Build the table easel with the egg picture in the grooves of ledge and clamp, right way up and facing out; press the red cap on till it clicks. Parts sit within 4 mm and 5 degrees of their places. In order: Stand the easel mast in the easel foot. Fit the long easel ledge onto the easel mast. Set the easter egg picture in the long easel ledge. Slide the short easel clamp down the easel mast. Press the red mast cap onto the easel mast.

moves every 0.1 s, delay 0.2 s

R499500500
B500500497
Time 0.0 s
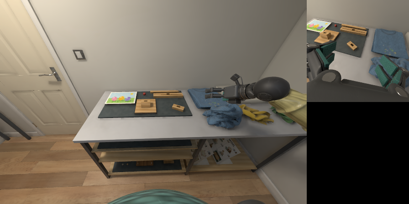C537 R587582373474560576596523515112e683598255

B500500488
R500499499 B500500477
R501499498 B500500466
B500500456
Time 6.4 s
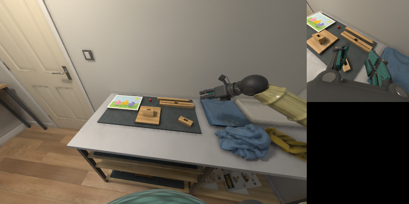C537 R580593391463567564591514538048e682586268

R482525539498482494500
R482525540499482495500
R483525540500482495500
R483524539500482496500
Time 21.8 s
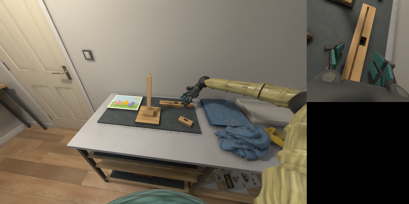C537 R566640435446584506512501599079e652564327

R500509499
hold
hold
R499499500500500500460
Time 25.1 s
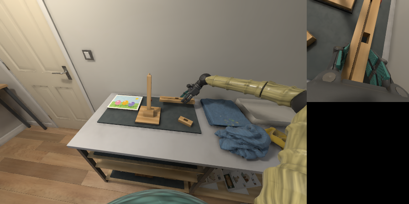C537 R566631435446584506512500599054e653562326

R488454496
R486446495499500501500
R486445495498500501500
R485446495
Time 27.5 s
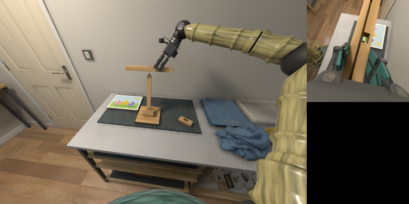C537 R507556415444582489511521597054e625526337

hold
hold
R500503500500500500500
R501507500499500500500
R500509499
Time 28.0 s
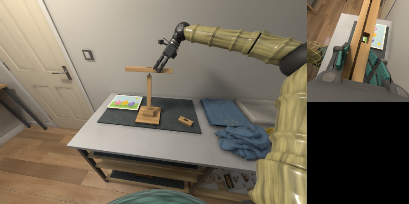C537 R507557415444582489512521597054e625526338

R500510499499500501500
R500512497
R500514496
R499516496
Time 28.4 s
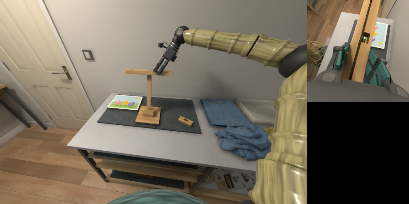C537 R507562414444582488511522597054e626528338

R499517495
R499523493
R499530491501500500500
R498534490
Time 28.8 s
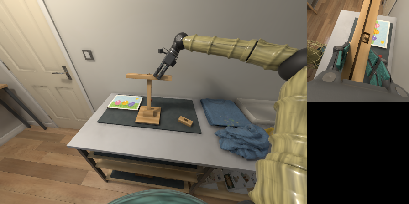C537 R507571412444582488512522597054e629531338

R498536490
R498538490
R499540490
R499541490
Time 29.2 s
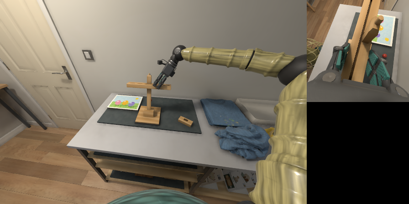C537 R506587408444582489512522597054e632537338

R499541491
R499541491
R499541491
R498541490
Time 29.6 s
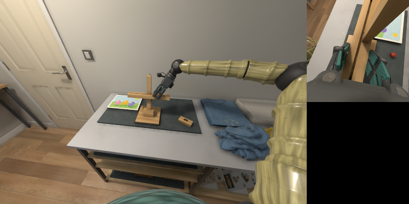C537 R506606404444582488512522597054e634543339

R499538491
R499531492
R500522495
R500514496
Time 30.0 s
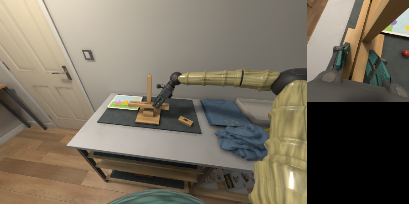C537 R505623401444582488512522597054e635549341

R500508497
R499503498501500500500
R499501499
hold
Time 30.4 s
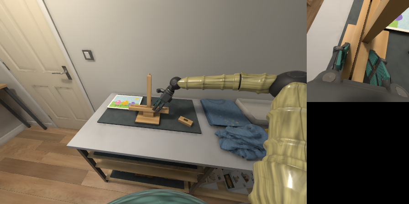C537 R505627400444582489512521597054e635551341

hold
R499502499500500500522
hold
hold
R500499500
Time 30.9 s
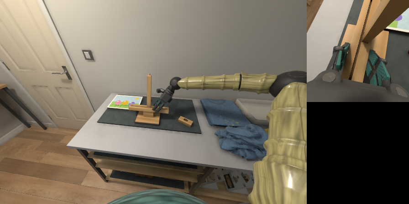C537 R505628400444582489512521597066e635551341

R503494501
R509486502
R515476504
R520469506499500499500
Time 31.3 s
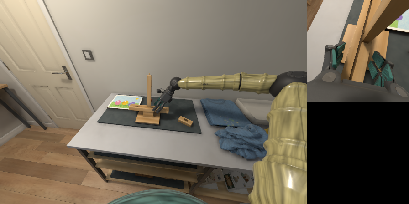C537 R507626400444582489512521597077e637550340

R518470517498502497500
R511478533496504495500e485485508
R502485545495506493460
R494489550495508491460
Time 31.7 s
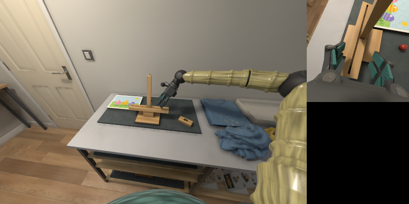C537 R514614406446583489515522596077e636546339

R487488549495510490460
R479485546496511490473
R471483541498512489500
R463481535500512489500
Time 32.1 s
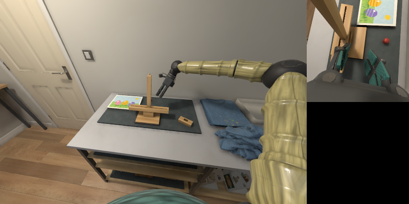C537 R510608429456589488532528591036e617539349

R456481528502513490500
R452483521504514491500
R449486515506514492500e445474506
R447490510507514494500e447475502
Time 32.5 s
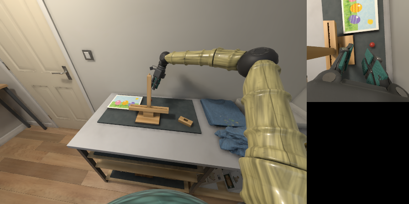C537 R495601441467594494550523584036e593530357

R446495506508515495500e449477500
R446502503509515497500e451480499
R446510501510514498500
R448517500511514499500
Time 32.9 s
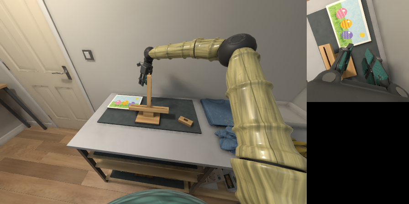C537 R473598445475596509568510573036e570520357

R451525499511514501500
R456531499511514503500
R462537501511513504500
R466542502511512504500e447495492
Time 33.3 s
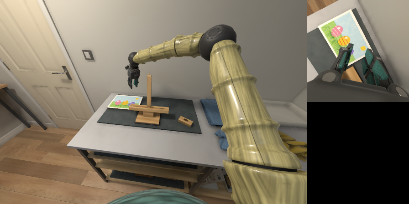C537 R451606445480594528582501557036e550516356

R471543502510511504500e446498491
R476541502509510504500
R483535502507508504500
R490524502505505503500
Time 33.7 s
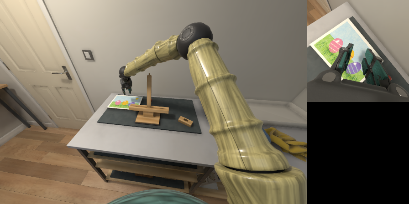C537 R438624446481587545591499542036e529516353

R495513500503502502500
R498505499
hold
hold
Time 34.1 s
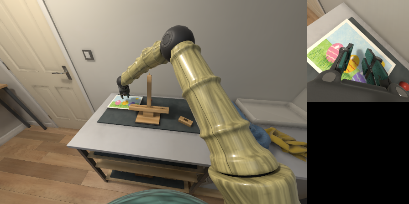C537 R434633447481584551593500536036e520517352

hold
hold
hold
R501500500
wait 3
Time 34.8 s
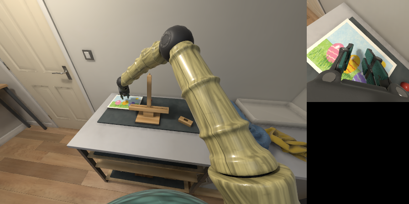C537 R434633447480584551593500536036e520517352

R499509501
R498518502
R498520502500500501500
R499516501
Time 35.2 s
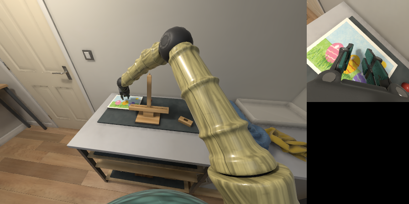C537 R433637448480584551593500536036e519520353

R498510500
R494506500
R486505501
R478505502e485511500
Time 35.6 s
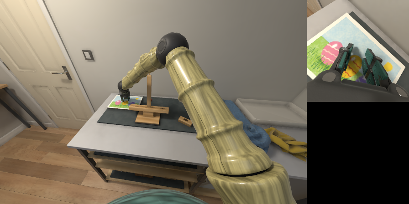C537 R432641448480584551593501536036e517522354

R473505503
R469505503
R467505504
R468505503
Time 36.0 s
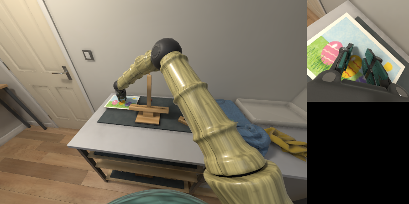C537 R422641449480584551593500536036e511528354

R473505503
R479503502
R489496502
R496489500
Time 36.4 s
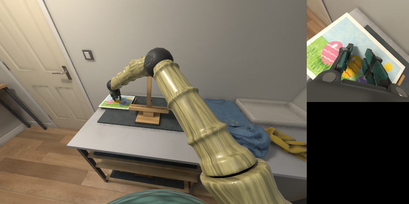C537 R411641451480584551593500536036e505535355

R500483500
R500483499
R500490500
hold
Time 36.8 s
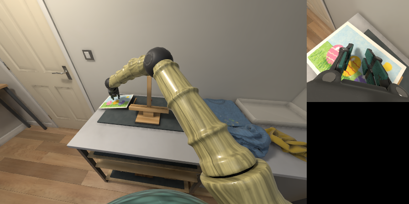C537 R410635451480584551593501536036e506532354

hold
hold
R507493500497499501514
R515485500493498503500
R524472502489498507500
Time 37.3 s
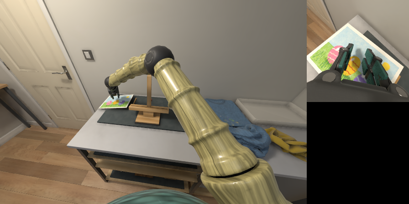C537 R410634450479584550593501536036e509532355

R529463504486498509500e558499517
R531457507485499511500e559503516
R529456508485500513500e556507514
R529460509486502514500
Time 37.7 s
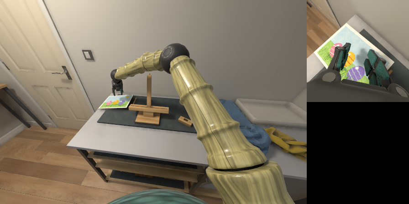C537 R421621452470588535591517537050e531531361

R528466509487503515500
R527474507488503516500
R525481505489504516500
R522491502490504516500
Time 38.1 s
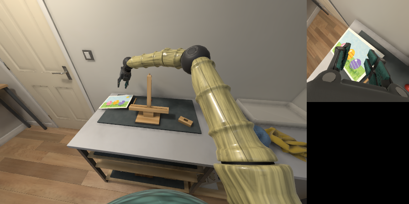C537 R433605456452586520586542528050e552535366

R519500499491504517500
R518512496492505518500e549537506
R518521493492505518500e550545505
R517532490493504518500e547551504
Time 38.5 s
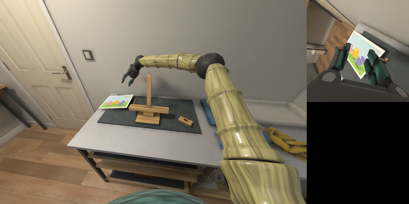C537 R443602456434574512575565515050e571546368

R515539488494504518500
R513547485494504517500
R511550484495503516500
R509550485497502514500
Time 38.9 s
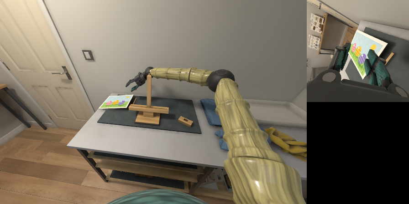C537 R450619451416553511554584502050e590568368

R507545486497502511500
R504533489498501508500
R502520492499501506500e509538494
R501510496e505525496
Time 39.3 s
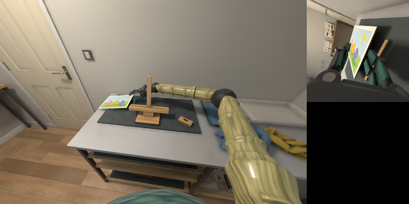C537 R454636446409541512541591497050e599591366

hold
hold
hold
R493500500e495506501
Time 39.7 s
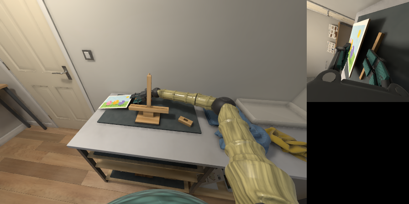C537 R454639445408537512537593496049e601597365

R486499500e489510503
R480501501e484508505
R478503502500500501500e482503506
R479503502e482502506
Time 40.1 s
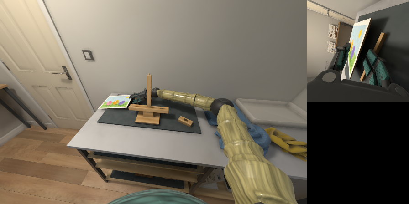C537 R451639445408537512537593496050e597600366

R481503502500500500500e483503505
R486502502
R491500501
R495500500
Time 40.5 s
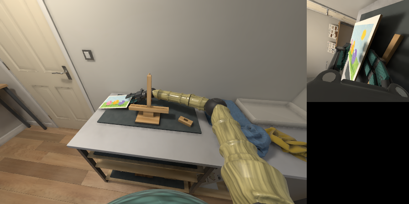C537 R442640446408537512536593496050e590601368

hold
hold
R500500500500500500460
R500500500500500500460
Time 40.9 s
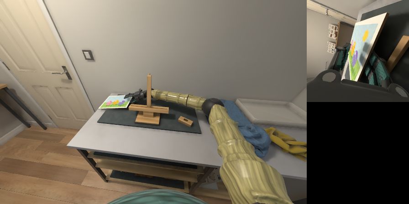C537 R440641446408537512536593496050e589601368

R500500500500500500460
R500499500500500500475
hold
hold
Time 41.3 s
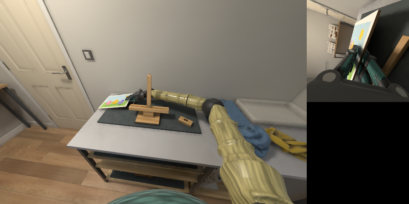C537 R440640446407535512535594496009e589603368

R501501500
R501495499
R501487499
R500480500
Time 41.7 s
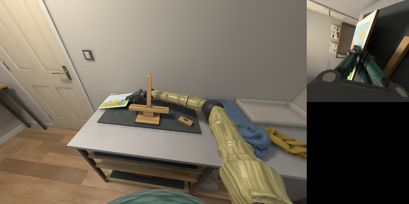C537 R440639446406533512533594496008e590604367

R500478500
R500481500
R499483500
R499489499
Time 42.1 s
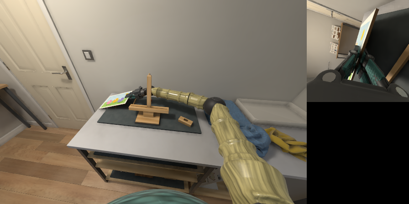C537 R441632446407535512535594496005e591596368

hold
hold
hold
R503489502501501502500
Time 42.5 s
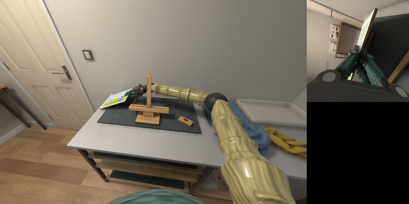C537 R440628446408537512537593496005e590592369

R506476504
R510462505502501501500
R511452507504502501500
R513448508504502502500
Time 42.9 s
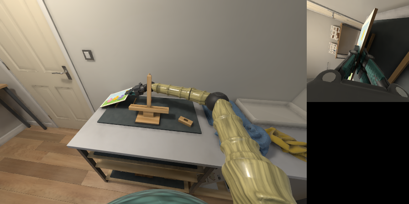C537 R442622447408536513536593497005e593588368

R513448506504502502500e511469496
R513449504504502502500e510468496
R512447502505502501500e513471493
R512447499505503501500e514472492
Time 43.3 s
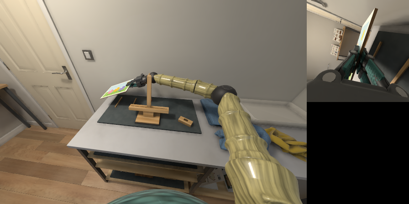C537 R448599450408534518535594501005e597573366

R511448495506502502500
R511449490507502502500
R511450486507502502500
R509452478509502502500
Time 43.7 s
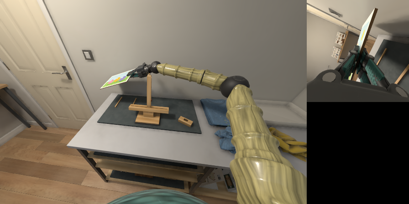C537 R453577450408532524534594508005e604561362

R508457472510501501500
R507464463512500501500
R507473456513500501500
R507485451514499501500
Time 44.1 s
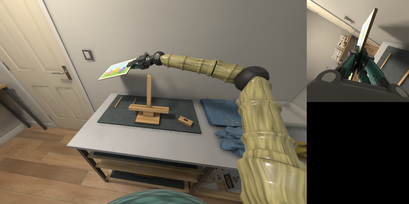C537 R457558439409527531534592520005e613546355

R507495449514498501500
R509506450514498500500
R511514451515497500500
R514520454516496499500e514474474
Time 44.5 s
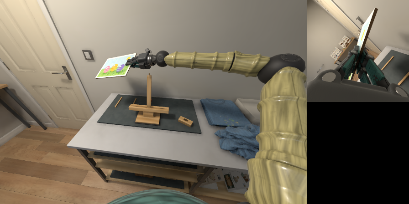C537 R462554415408517536532585542005e622531342

R517527459516496499500e516488480
R521531465516495499500e525512488
R526534472516495499500e532533493
R530534480515495499500e538550494
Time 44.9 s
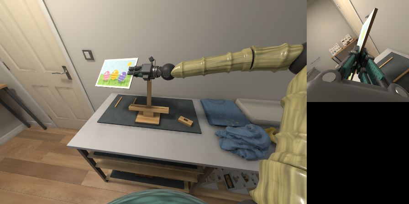C537 R470564397406509534530572563005e631524333

R532533486515494500500
R532529493514495500500e530541489
R531526500512496500500e518512486
R529522502511496500500e514501486
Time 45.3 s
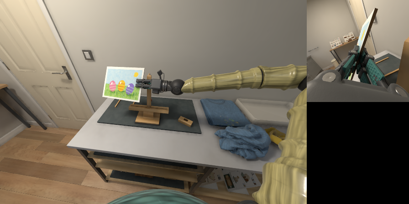C537 R482577390404504528526557578005e646544328

R534524506512495499500
R542526512513495500500
R545526517513495500500
R544523520512496499500
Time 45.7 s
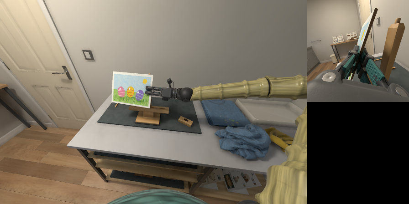C537 R499588392402499520518540590005e651544322

R540519521511496499500
R536516519510497500500
R527512515507498500500
R516508511504499500500
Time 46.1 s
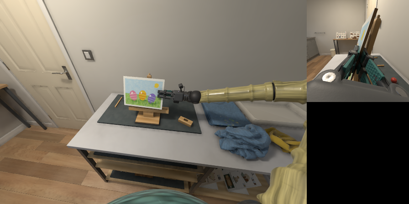C537 R515596399401498513512526596005e654546319

R506503506
R501500503
hold
R500499501501500501500
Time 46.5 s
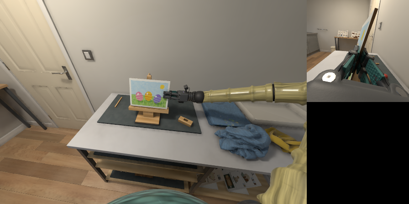C537 R521599402401498511511521597005e655546319

hold
hold
R499498499501501501500
R499496499502501500500
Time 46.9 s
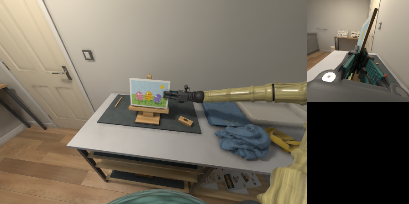C537 R521599402401498511511521597005e654546319

R499497499502500500500
R499499499502500500500
hold
hold
